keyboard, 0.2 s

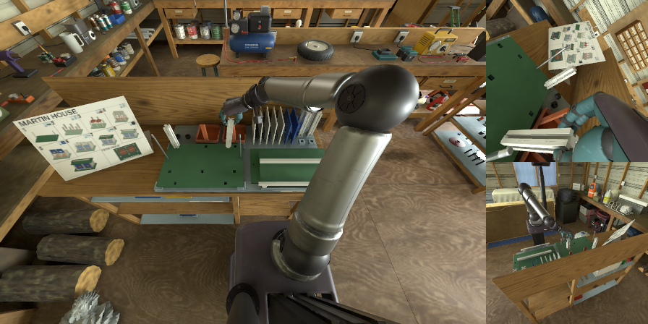R -57 497 548, -15 95 27, -99 -15 0, 20, tips 15 28 124, 23 62 125, 7 63 125, -10 43 56, -22 42 51. Base. Head 0 56. Camera 723, 0 83 56, 100 0 0

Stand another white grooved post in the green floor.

> a42 f7 w16 k1 j1 x15
